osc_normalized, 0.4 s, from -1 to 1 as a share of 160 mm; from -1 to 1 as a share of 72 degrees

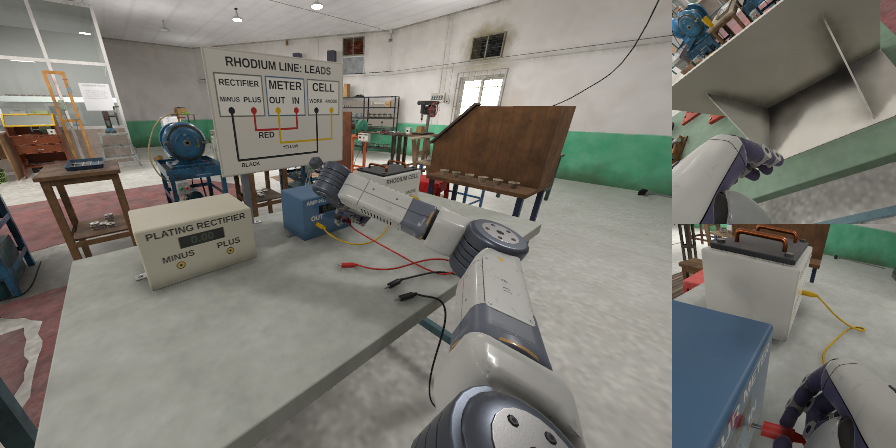R 486 -682 32, 42 -23 -88, -36 -93 7, 1, tips 17 34 106, 19 56 108, 7 45 63, -10 43 57, -21 41 51. L 378 393 177, 0 0 -100, -100 0 0, 96, tips 15 12 123, 21 -106 124, 4 -106 125, -13 -107 122, -28 -104 102. Head -55 23. Camera 102 -76 335, 52 -76 -39, -82 -57 0

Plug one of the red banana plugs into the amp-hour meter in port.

[0.055, -0.006, 0.001, 0.000, 0.000, 0.000, 1.00, 0.012, 0.073, -0.053, 0.018, -0.066, -0.052, -0.005, 0.000, -0.003, 0.000, 0.000, 0.000, 0.000, 0.000, 0.000, 0.000, 0.000, 0.000, 0.000, 0.000, 0.000, -1.00, 0.000, 0.000, 0.000, 0.000, 0.000, 0.000, 0.000, 0.000, 0.000, 0.000, 0.000, 0.000, 0.000, 0.000, 0.000, 0.000, 0.000]
